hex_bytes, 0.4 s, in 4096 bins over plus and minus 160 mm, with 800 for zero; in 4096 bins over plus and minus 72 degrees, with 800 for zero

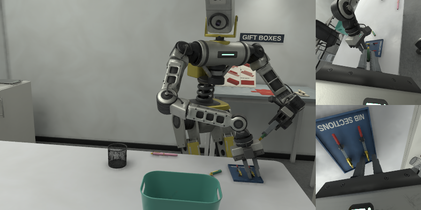R 381 503 960, 33 93 -16, 94 -34 -6, 21. L 462 378 1086, -73 50 -46, 0 67 74, 10. Base. Camera 528, 1 25 97, 100 -3 0

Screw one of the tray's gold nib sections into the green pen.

80A7F87FE800800800FFD800800800800800800FFF800800800
